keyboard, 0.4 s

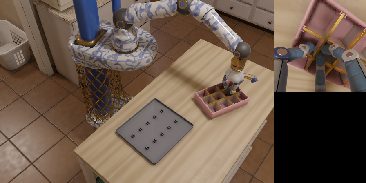R 446 1027 932, 5 100 0, -90 4 -42, 14, tips 0 -21 146, 10 6 147, -10 6 147. Base. Camera 1085, -2 74 67, 100 2 0

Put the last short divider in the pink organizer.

> a1 r11 x1
